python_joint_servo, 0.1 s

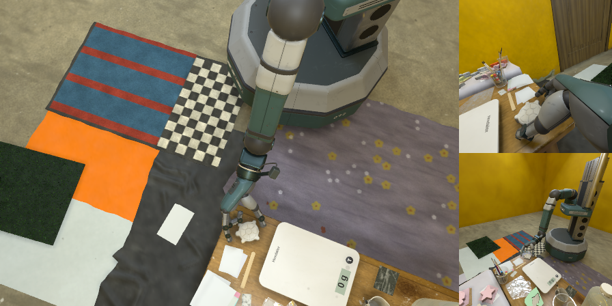R joints -48 83 83 -49 69, 475 527 18, 0 83 -55, 100 0 0, 54, tips 16 0 125, 16 93 126, 6 44 74. Torso joints 282. Camera 546 609 1003, -11 -28 -95, -92 39 -1
arm.servo_j([-0.845, 1.454, 1.444, -0.863, 1.203])
arm.gripper.move(0.054)
arm.move_thumb(0.016, 0.000, 0.125)
arm.move_index(0.016, 0.093, 0.126)
arm.move_middle(0.006, 0.044, 0.074)
torso.move(0.282)

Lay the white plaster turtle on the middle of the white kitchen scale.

arm.servo_j([-0.846, 1.470, 1.431, -0.866, 1.203])
arm.gripper.move(0.055)
arm.move_thumb(0.015, -0.001, 0.124)
arm.move_index(0.016, 0.094, 0.125)
